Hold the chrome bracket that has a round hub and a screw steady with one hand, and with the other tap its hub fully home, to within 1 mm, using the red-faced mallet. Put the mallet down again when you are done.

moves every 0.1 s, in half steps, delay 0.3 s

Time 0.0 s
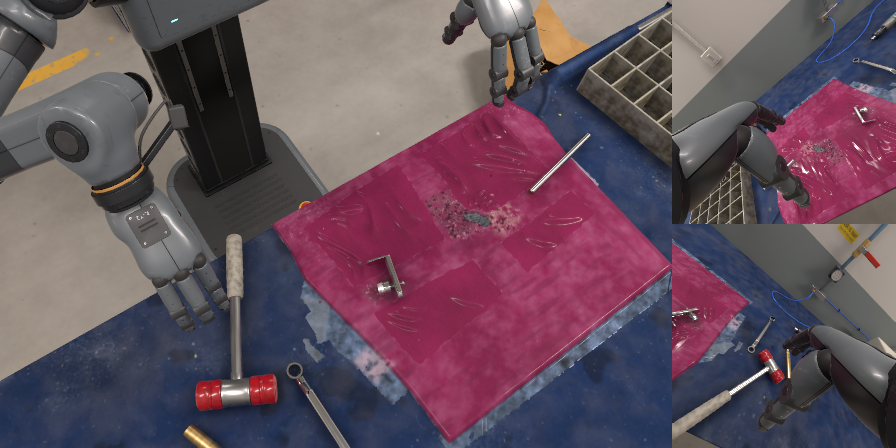C563 R458669318500600501554501416096t517487622i529606624m506607625r482607621e368664358 L550647383500600500446500584096t517513622i529394623m506393625r482393621e567644478

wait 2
Lr501511502
Lr504542495
Lr505564468
Lr504554450
Lr501527455
hold
Lr500501492
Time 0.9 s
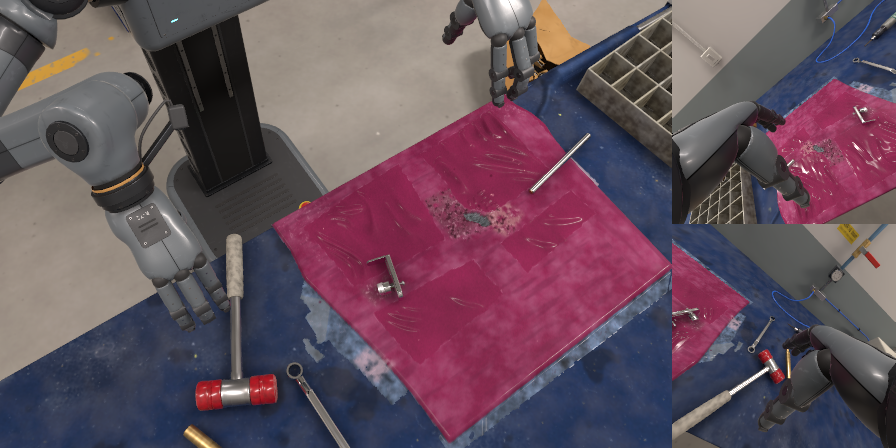C563 R458669318500600501554501416096t517487622i529606624m506607625r482607621e368664358 L550647383500600500446500584096t517513622i529394623m506393625r486434616e567644478

Lm500501500r500499494
L486514485503504492500t500494502i499506501m500506500r500499496
L464536461510508479500t500489502i499511501m500512500
L450550442513510472500t500488502i499511501m500512500
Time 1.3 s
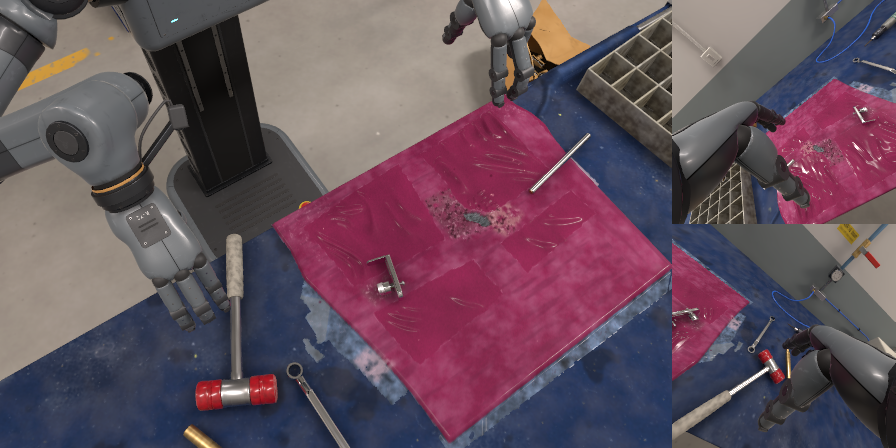C563 R458669318500600501554501416096t517487622i529606624m506607625r482607621e368664358 L550647383500600500446500584096t517513622i529394623m506393625r487461571e567644478

L444552437512512470500t500489500i499512500m500512500
L444554439512512470500t500490500i499512500m500512500
L447552444512512470500t500491500i499511500m500512500
L449552446512512470500t500489500i499511500m500512500
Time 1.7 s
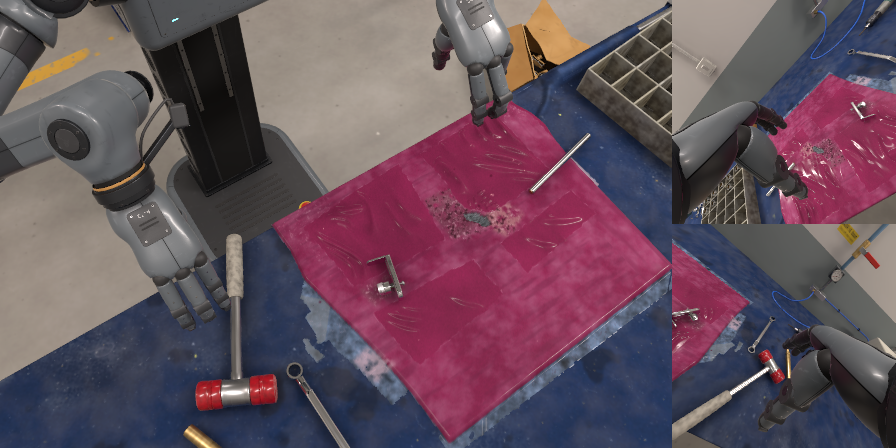C563 R458669318499600501554501416096t517487622i529606624m506607625r482607621e368664358 L545653376513599506450501586083t517503624i528404625m506403625r487460567e566645468

L447554444514512470500t500489500i499512500m500512500
L448556442514512470500t500491500i499512500m500512500
L447554444511512472500t500491500i500505500m500505500
L447556444511514472500t500491500i500505500m500505500
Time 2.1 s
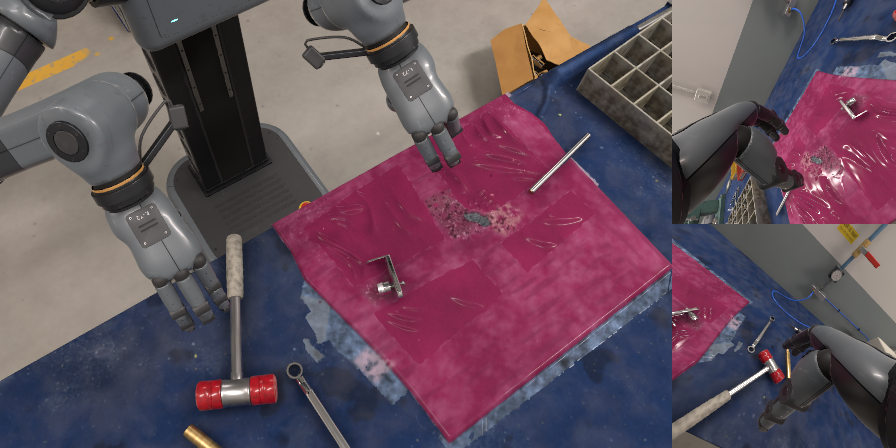C563 R458669318499600501554501416096t517487622i529606624m506607625r482607621e368664358 L534665363537592513458504591058t517492624i527418625m506417625r487460567e560646448

L449554444512514470500t500496499i500504499m500503499r500500499e441500432
L453556449511512472500t501485496i499511498m500511497r500500497e438502438
L455558455510510477500t500499500i500501500m500501500r500500499e444508451
L465564467506506487500t500490498i500504499m500503499r500500499e452518463
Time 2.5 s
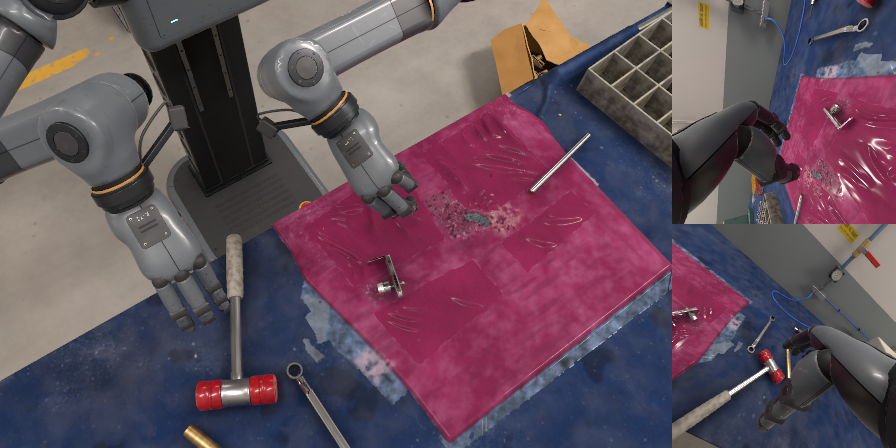C563 R458669318499600501554501416096t517487622i529606624m506607625r482607621e368664358 L523677350558579518468502595037t517481624i526428625m506427625r487460567e549647431

L479568480501504494500t499505502i500495501m500495502r500500502e469526480
L489552492
Lm500497501
L500502502500500502500
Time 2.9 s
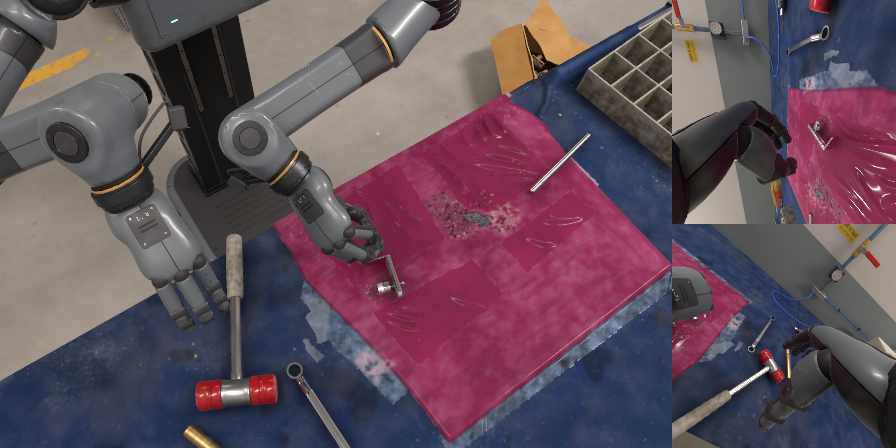C563 R458669318500600501554501416096t517487622i529606624m506607625r482607621e368664358 L514689340572566520474500597024t517473623i525433624m506433624r487460565e536649419

L500500502
hold
L508522499499500504500
L520554500499500508500
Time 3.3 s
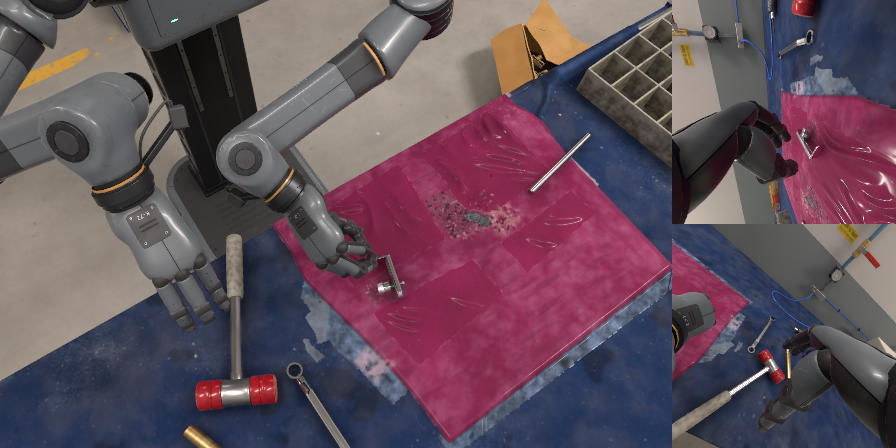C563 R458669318500600501554501416096t517487622i529606624m506607625r482607621e368664358 L512696339573566519475500597030t517476624i526430625m506430625r487460567e534652418

L524564500499500508500
L520554502497500506500
L516538503
L511530504500500502500
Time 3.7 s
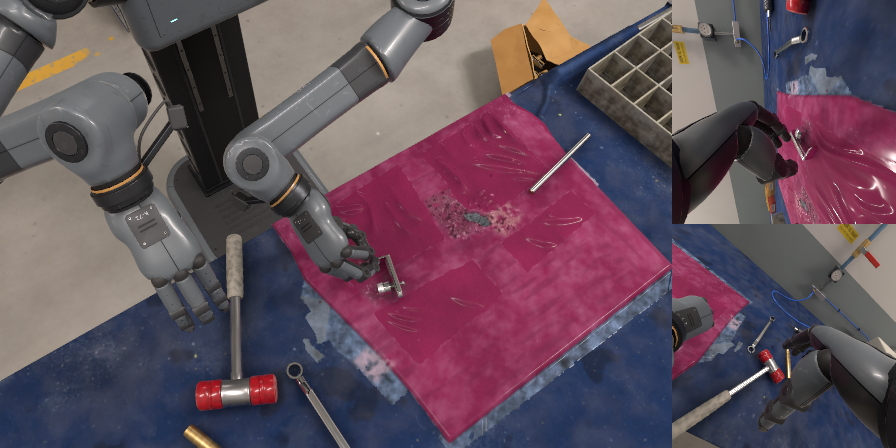C563 R458669318500600501554501416096t517487622i529606624m506607625r482607621e368664358 L513699339572567519475500597030t517477624i526430625m506430624r487460567e536654419

L508518503e504500503
hold
L504510503
hold
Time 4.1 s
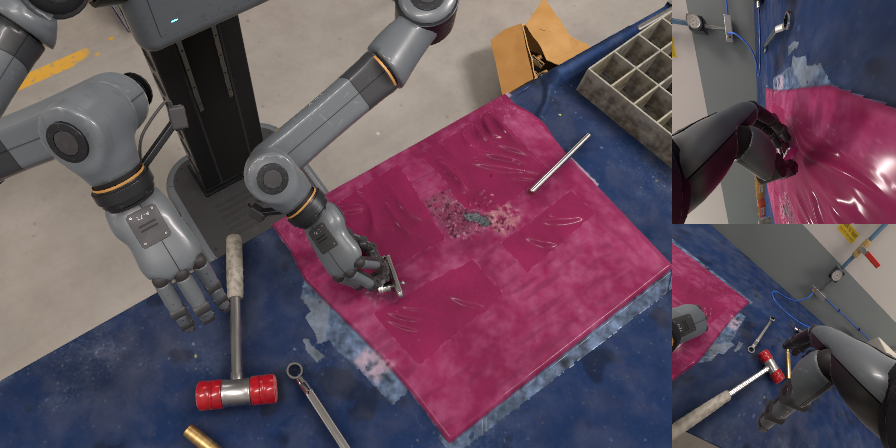C563 R458669318500600501554501416096t517487622i529606624m506607625r482607621e368664358 L518711339569570518475500597030t517477624i526431624m506430624r487460567e537659422

Lt500497499
L504508503t500493499i500503500m500505500
L502504502t500493500i500504500
L502502500t500496500m500505500
Lt500497500i500504500m500505500
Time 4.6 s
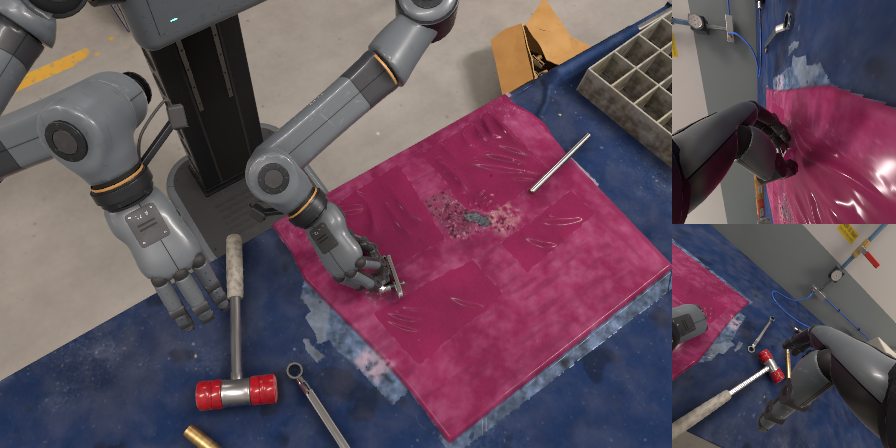C563 R458669318500600501554501416096t517487622i529606624m506607625r482607621e367664358 L518711339569570517475501597029t517476624i526431624m506430624r487460567e538658422

Lt500496500i500504500m500505500
Li500504500m500505500
L500502502t500497500i500505500m500505500
Lt500496500i500505500m500505500
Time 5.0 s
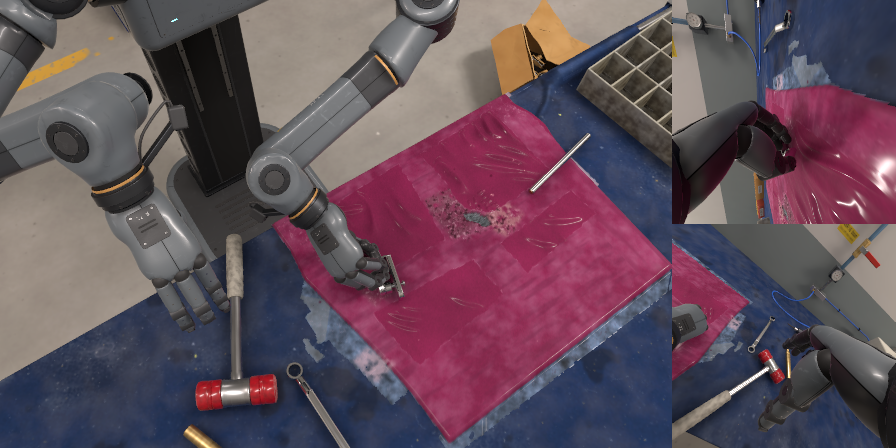C563 R458669318500600501554501416096t517487622i529606624m506607625r482607621e368664358 L518711339569570518475501597018t517470623i525434624m506435625r487460567e538658422

Lt500496500i500505500m500505500
Lt500496500i499506500m500505500
Lt500501500i499506500m500505500
Li499506500m500504500
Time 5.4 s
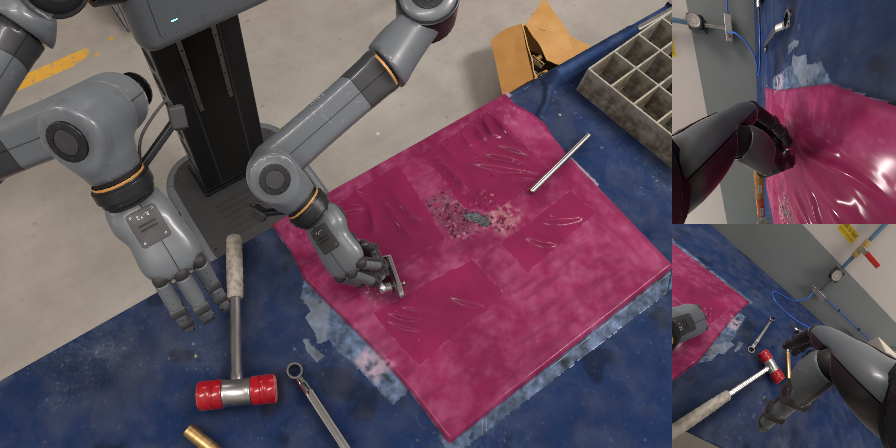C563 R458669318500600501554501416096t517487622i529606624m506607625r482607621e368664358 L518711339569570518475500597010t517466624i525438625m506442625r487460567e538658422

Li499507500m500501500
Lt502484495i499508497m500507496r500500498
Lt504469487i499514493m500513492r500500497
Rt500506502i499494501m500494500r501494500 L502498502t506462480i499517490m500517489
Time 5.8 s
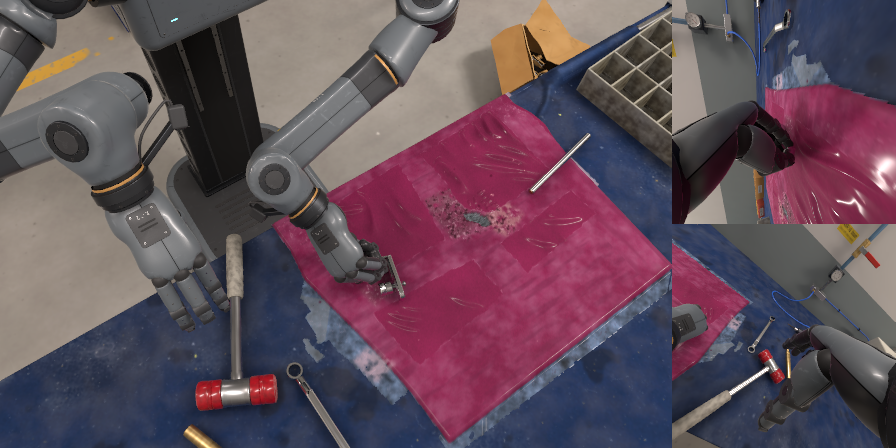C563 R458669318500600501554501416096t517487622i529606624m506607625r482607621e368664358 L518711339569570518475500597003t517465624i524444625m506447625r487460567e538658422

Rt500511502i499489501m500488500r501488500 L501490504499502504500t504471486i499514493m500514492r500500497
Rt500511501i499489501m500488500r501488500 L506486509497506514500t503476489i499512494m500512493r500500497
Rt500512500i499488500m500488500r501489500 L516488515496512524500t503477490
Rt500510500i499488500m500488500r501488500 L521488520495516530500t503475488i499514493m500513492r500500497
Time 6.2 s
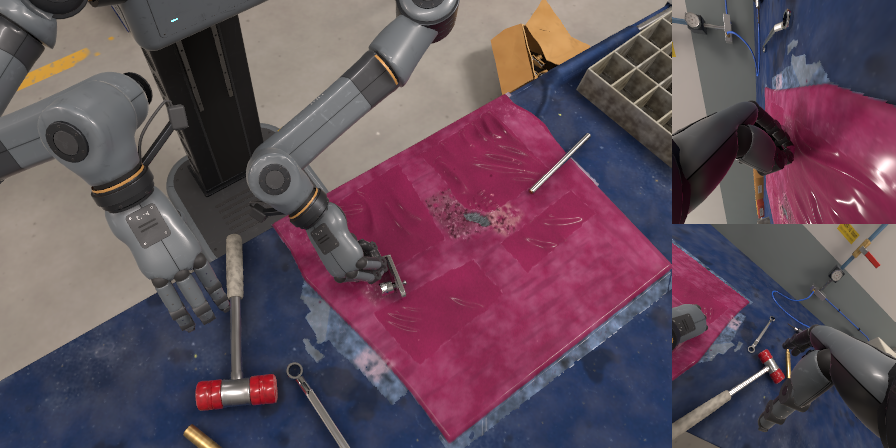C563 R458669318500600501554501416096t517488622i529605624m506606625r482606621e368664358 L518711340569570518475500597000t517461623i524447624m506448624r487460564e538658422

Rt500512500i499489500m500488500r501488500 L521486520494518531500t504472486i499516492m500515491r500500497
R501506504500492500500t500513500i499489500m500488500r501488500 L519488518494518533500t505468483i499518491m500517489
R502520509500480500500t500506500i500498500m500499500r500495500 L519490518496516534500t505467482m500518489r500499497
R504526511500474500500t501518498i499491499m500496499r500496500 L519492518498516532500
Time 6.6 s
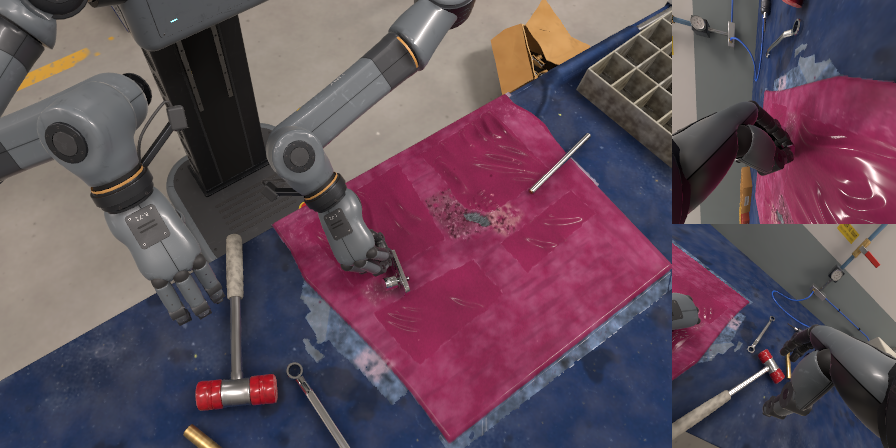C563 R458669318500600501554501416070t517503624i527589625m506590625r484590621e367664358 L520709342558581510483499599000t517460622i524446624m506448624r487460561e547657430

R504528511500472500500t500501500i500497500m500497500r500498500 L519492516500518533500
R506528513500472500500t500502500m500498500 L520494514502518533500e529484554
R506530513500472500500t500512498i499491499m500493500 L522496514502518533500r500499499e524482549
R504530511500472500500t500498500i500501500m500498500r500499500 L522496514502516533500
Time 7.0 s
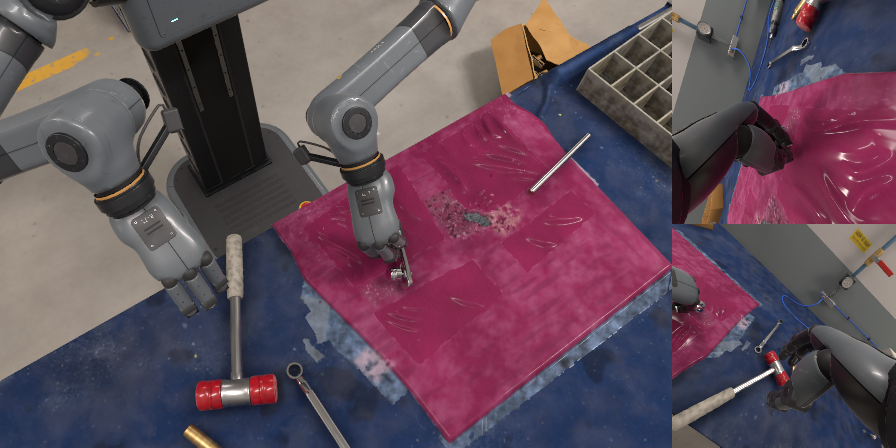C563 R459672319500600501565501424050t517515624i527580625m506582625r484580621e366666359 L524707346537593501497500600000t517460622i524446624m506448624r487459558e557656445

R504528511500472500500i500502500m500499500 L520498514504516533500
R506528511500472500500 L520498514506518534500
R506528511500472500500 L520498512506518532500
R504528511500470500500 L521498510508516532500
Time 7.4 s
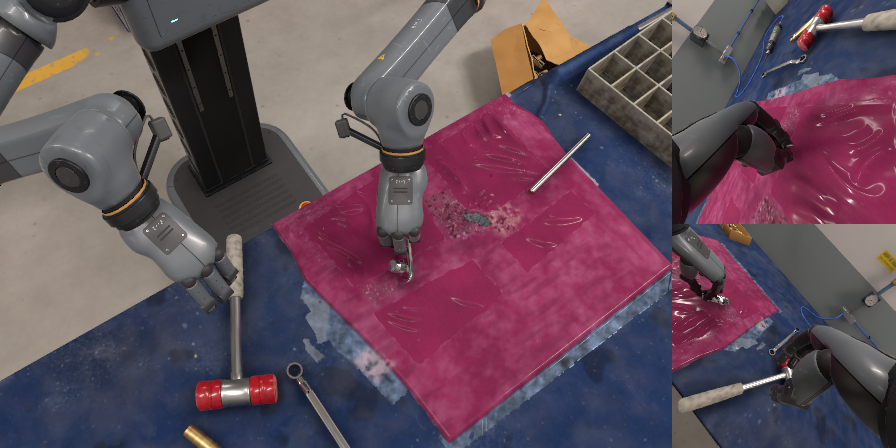C563 R460679322499600501580501439033t517525623i526572624m506576624r485578621e363669362 L527706349513599499511500599000t517460622i524446624m506448624r487458557e563653456

R504528511500470500500 L519498510510516532500
R504528511500472500500 L519498510510518532500
R506528513500472500500 L519500510510518532500
R506528513500472500500 L516500511513518531500
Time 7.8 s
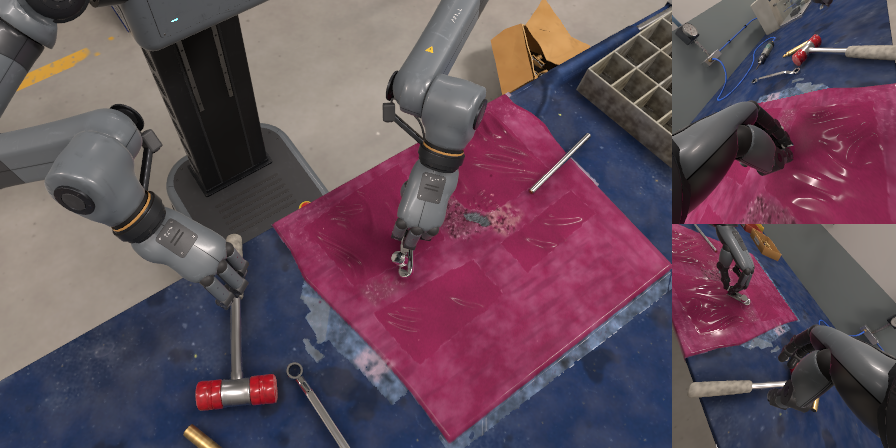C563 R461685325499600500591501459045t517516623i526577625m506578624r485578621e362672364 L531706352488599503524500597000t517460622i524446624m506448624r486458556e564651461

R504530511500472500500 L515500509513518529500
R504530511500472500500 L515502507515518529500
R504528511500472500500 L515502507517518530500
R506526511500472500500 L515504507517518530500
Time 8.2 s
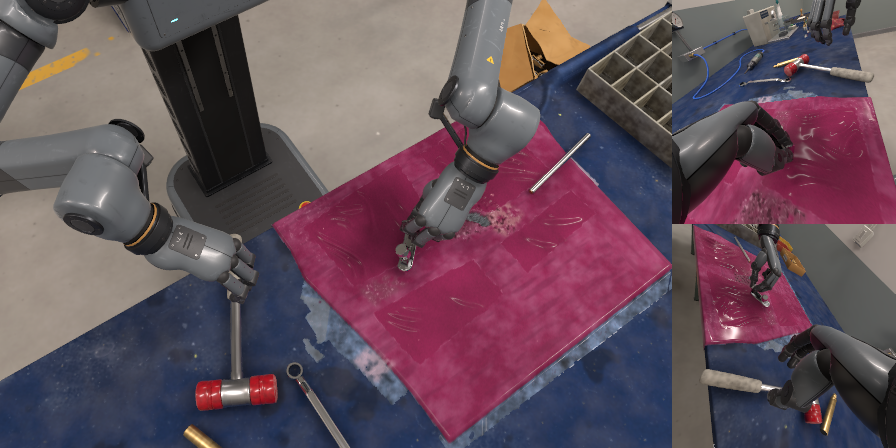C563 R462691327499600500598501480045t517516623i526577625m506578624r485578621e362674365 L534705354466593514537500593000t517460622i524446624m506448624r486458556e563654458

R506528511500472500500 L515506507517518530500
R502520509500480500500 L513506506517516528500
R499508504500492500500 L513508504518516524500
L507508505515514519500
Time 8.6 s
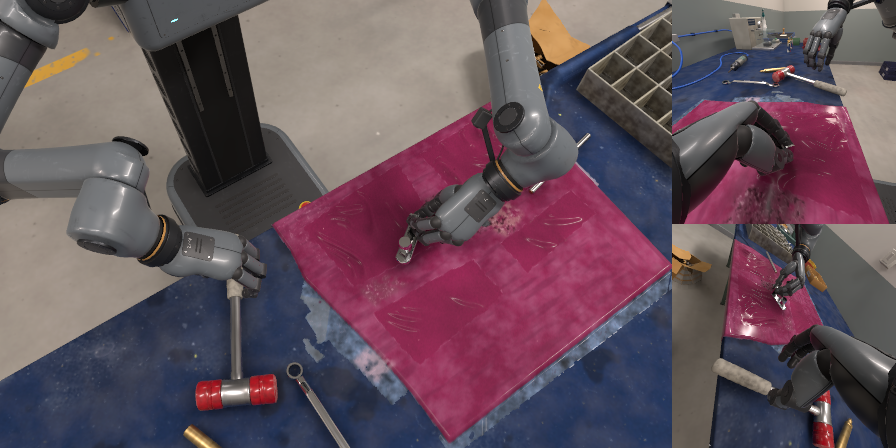C563 R463698330500600500600500501045t517516623i526577625m506578624r485578621e364676365 L537705356449581529550500587000t517460622i524446624m506448624r486458556e558659448

L501506504
L501504504504502501500
R502498502
hold
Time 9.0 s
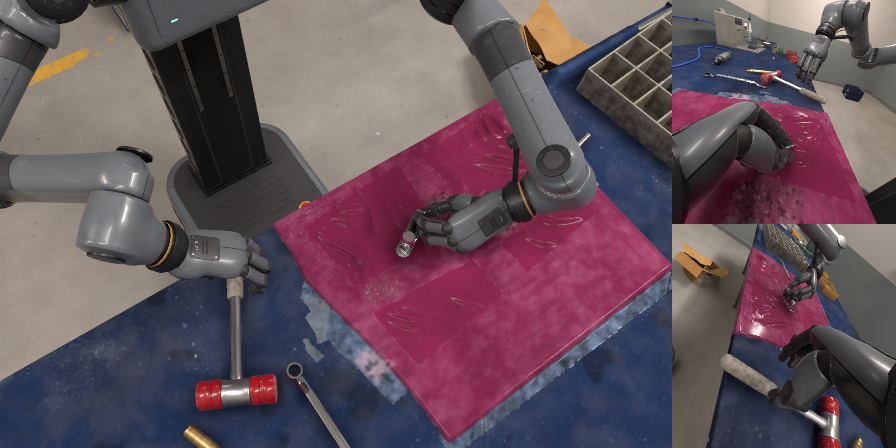C563 R464701331500600500599500511045t517516623i526577625m506578624r485578621e365676365 L539706357439566544560501580000t517460623i524446624m506448624r486458556e548660433

L500500500
R500504500
R499528504 L500502502499500496500
R499552508 L497506504495500493500
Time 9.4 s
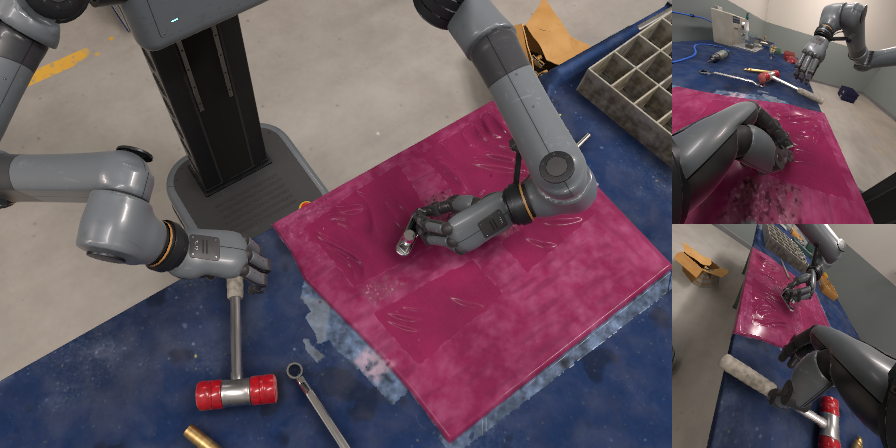C563 R464700331500600500599500511045t517516623i526577625m506578624r485578621e365676365 L539706358439565546560500580000t517461623i524446624m506448624r486458556e547660431

R499552508500498500500 L497506504495500493500
R499544504 L497508504495500495500
R498534502 L496508501495500495500
R500524500 L496508501497500493500
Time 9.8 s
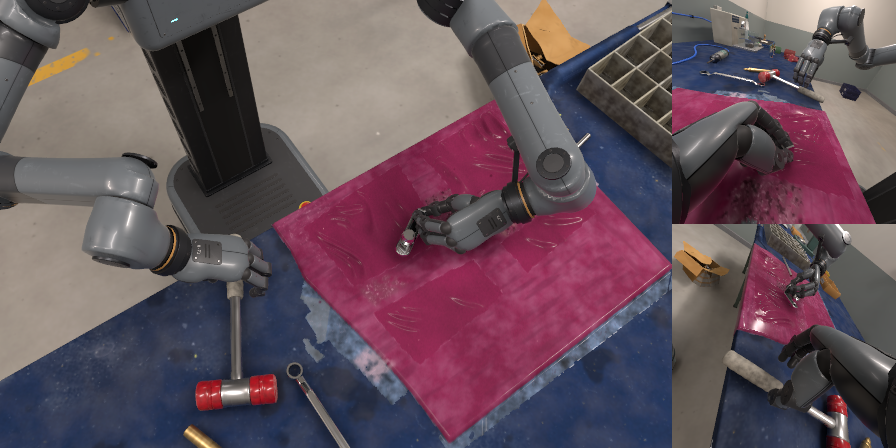C563 R464706332500600500599500511045t517516623i526577625m506578624r485578621e364678367 L539707358441567544560500580000t517461623i524447624m506448624r486458556e549660434

R500512498 L496506501499500496500t505465481i499515493r500499500
hold
hold
R500500500
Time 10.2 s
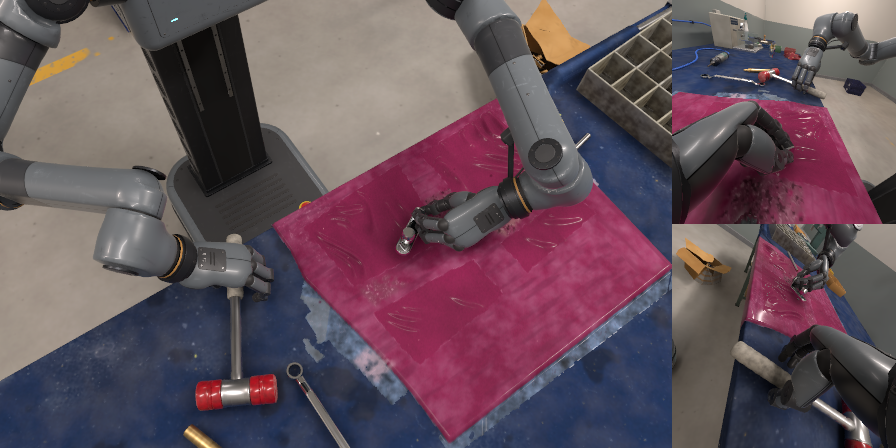C563 R464714333500600500599500511045t517516623i526577625m506578624r485578621e363681369 L539707359444572541560501580000t517461623i524448623m506448623r486458556e552661438

Rt500503500i500497500m500497500r500497500
Rt500505500i500495500m500495500r500495500
Rr500495500
Rt500504500i500495500m500495500r500494500
Rt500504500i500495500m500495500r501494500
Ri500495500m500495500r500494500
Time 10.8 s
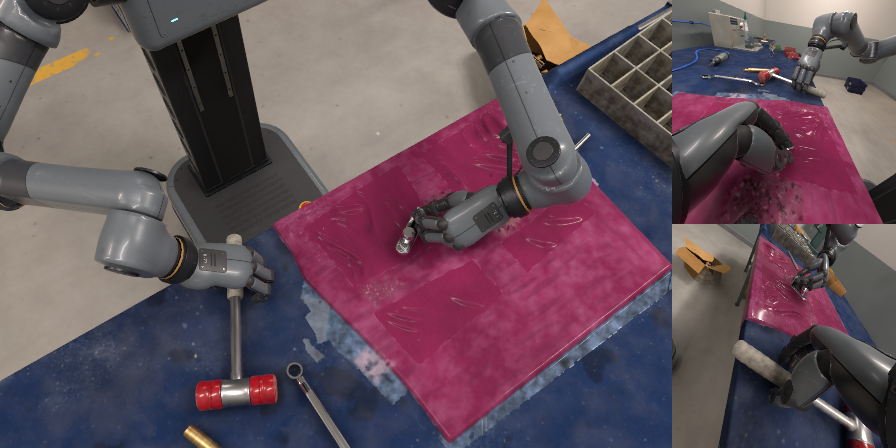C563 R464715333500600500599500511041t517518624i526575625m506575624r485576621e363681369 L539708359444572541560501580000t517462623i524448624m506449623r486457556e552661438

Rt500504500i500495500m500495500r501494500
Rt500504500i500495500m500495500r501494500
Rt500504500i500495500m500495500r501494500
Rt500499500i500495500m500495500r501494500
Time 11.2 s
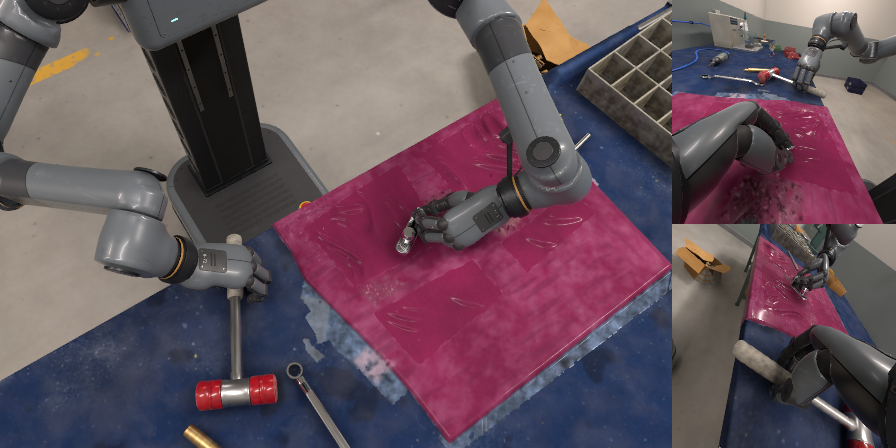C563 R464715333500600500599500511030t517523624i526569625m506569624r486568621e363681369 L539708359444572541560501580000t517462623i524448624m506449623r486457556e552661438

Ri500495500m500495500r501494500
Rt500508498i500496499m500499499r500498499
Rt502526493i499490497m500496498r500496499
Rt504539485i499484493m500493496
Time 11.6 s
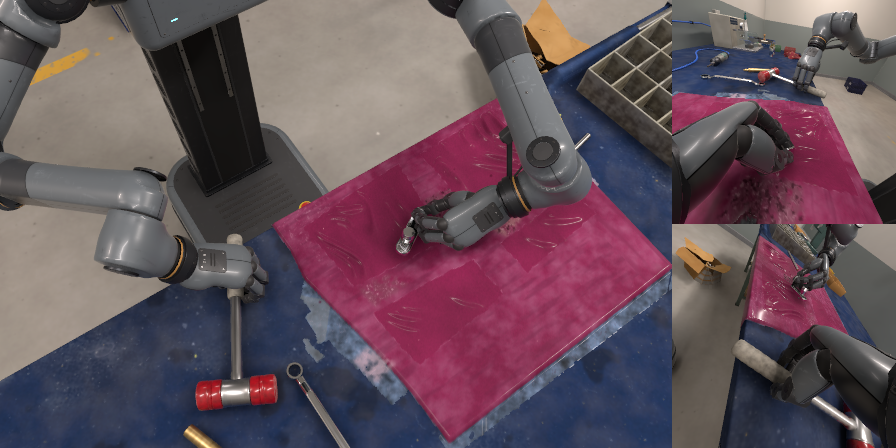C563 R464714333500600500599500511023t517525624i525564625m506564625r486562622e363681369 L539708359444572541560501580000t517462623i524448624m506449623r486457556e552661438

Rt505540483i498481492m500490496r500494498
Rt505540483i498478491m500488496r501493497 Lt505464480i499514493
R500496500504500501500t505539483m500488495r501492497
R497478506516500501500
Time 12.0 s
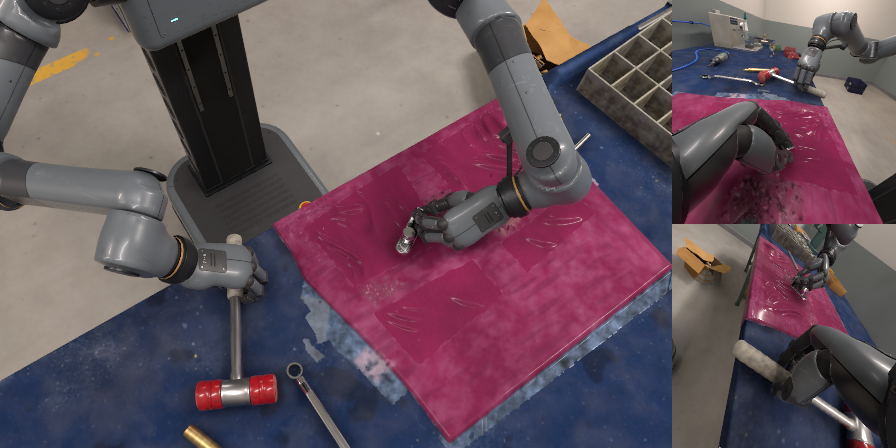C563 R463715333500600500599500511019t517527623i525562625m506563624r486561622e363681369 L539708359444572541560501580000t517462623i524448624m506449623r486457556e552661438

R494456511528500503500r501493497
R494448513534502504500
R494448511536500505500
R493448507538500505500
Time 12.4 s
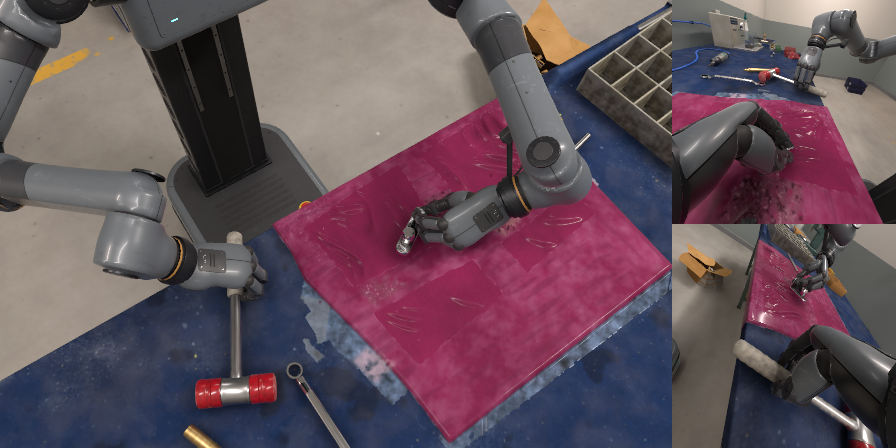C563 R463713333499600505599500512019t517527624i525562625m506563624r486560621e364681368 L539708359444572541560501580000t516462623i524448623m506448623r486457556e552661439

R493448503536500505500
R496450499536502505500
R498454498536504505500
R503456494534506502500
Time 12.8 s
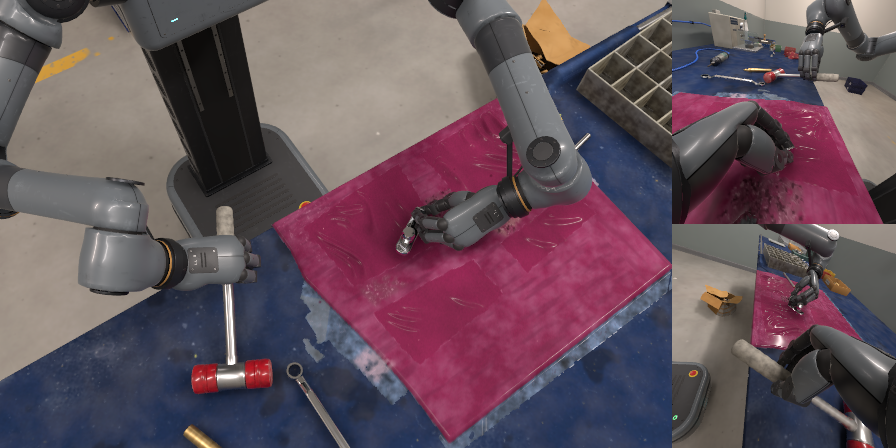C563 R462701337496595532599500511019t517527624i525562625m506562624r486560621e368677363 L539708359444572541560501580000t516462623i524448623m506448623r486457556e552661439

R507460493534510502500
R510464490532516502500
R513468486530518501500
R512470480529520499500
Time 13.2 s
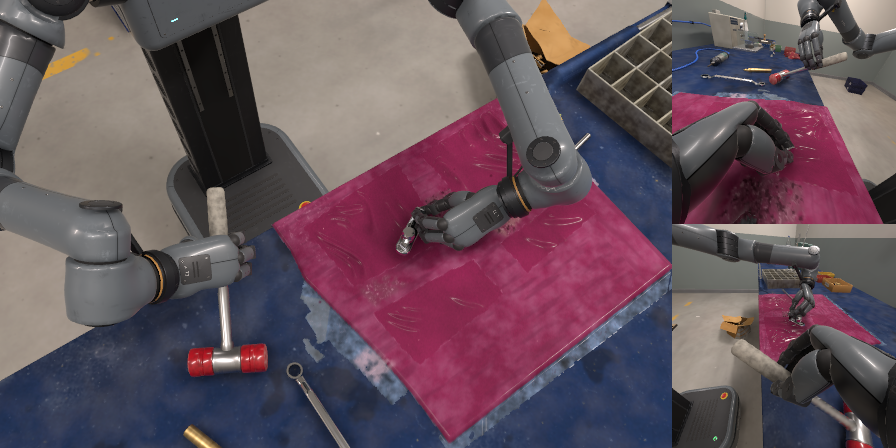C563 R461690337495583556600500509019t517527624i525562625m506562624r486560621e373675359 L539708359444572541560501580000t516462623i524448623m506448623r486457556e552661439

R513472476529520497500
R512474470529520497500
R511476461529520497500
R506480458527520495500 Lt506463479i499513494
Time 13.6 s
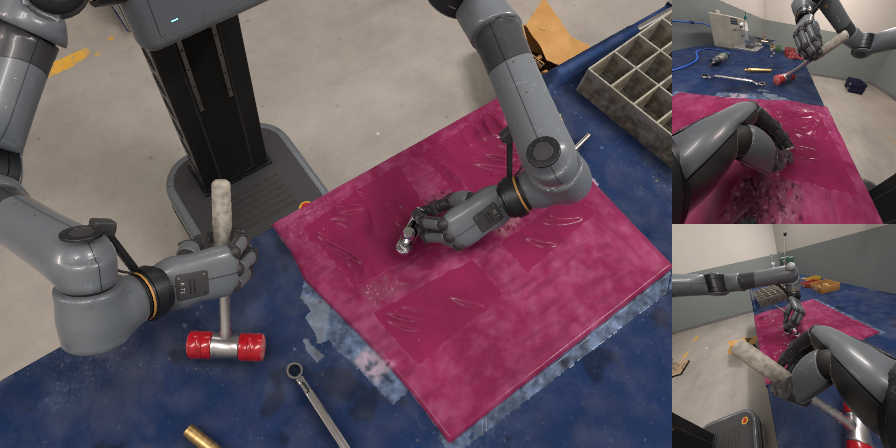C563 R464682335503567574600500496019t517527624i525562625m506562624r486560621e377675358 L539708359444572541560501580000t516462623i524448623m506448623r486457556e552661439

R502482458528520493500
R498484455528520493500
R496484455528520493500
R494488456528520491500
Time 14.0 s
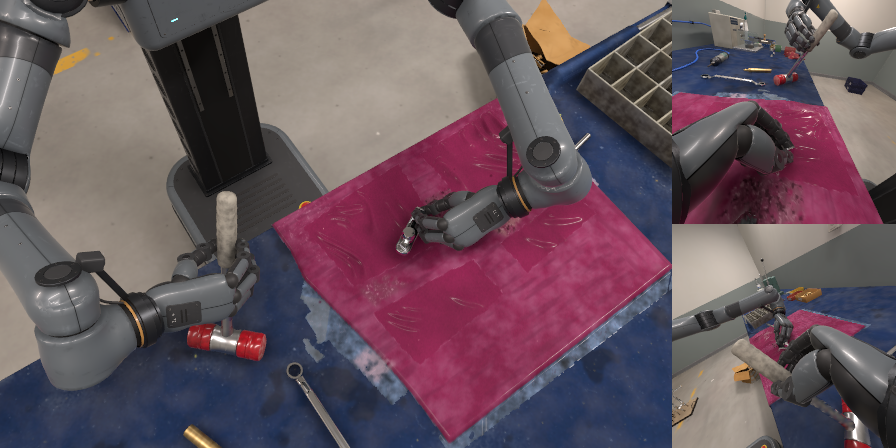C563 R467676328517548586598500481019t517527624i525562625m506562624r486560621e380675357 L539708359444572541560501580000t516462623i524448623m506448623r486457556e552661439

R491490458526520491500
R486492457526522489500
R481496460527520487500
R479498462525520486500
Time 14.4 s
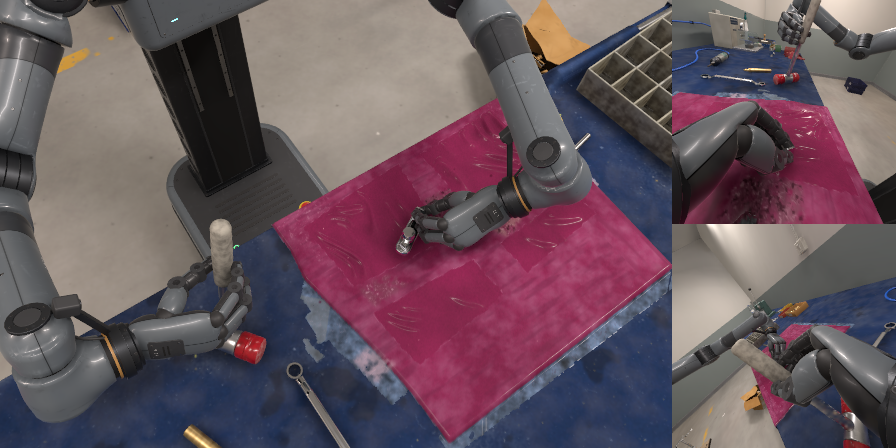C563 R467672318533527591594500466019t517527624i525562625m506562624r486560621e382676357 L539708359444572541560501580000t516461623i524448624m506448623r486457556e552661439

R479500462525520486500
R474502463525520484500
R476504467523518484500
R485502481514510490500r500495498
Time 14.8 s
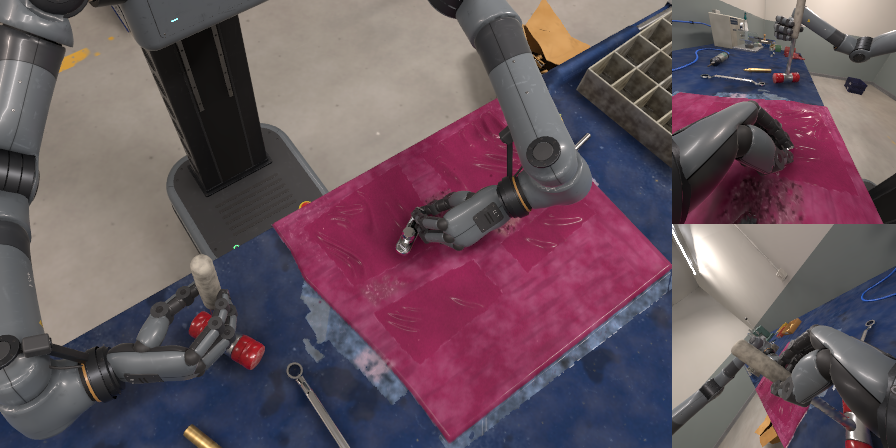C563 R464671309549504587587500451019t517527624i525562625m506562624r486560621e381680359 L539708359444572541560501580000t516462623i524448624m506448623r486457556e552661439

R495500495505504497500
R500498500
hold
Rt504530489i499483494m500491497r500496499
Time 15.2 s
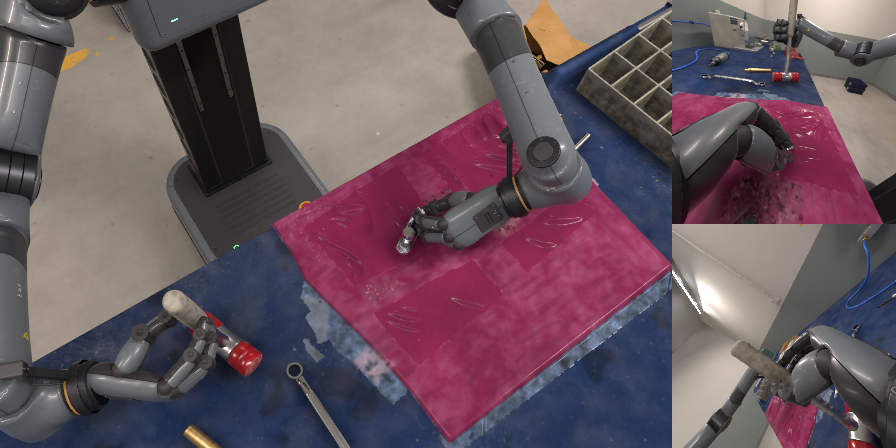C563 R460671302559486580581500441019t517527624i525562625m506562624r486560621e380683361 L539708359444572541560501580000t516462623i524448624m506448623r486457556e552661439

Rt501511497i500494498m500497499r500499500
Rt500499500i500501500m500501500r500501500
Rt500499500i500501500m500501500r500501500
Rt500499500i500502500m500502500r500502500
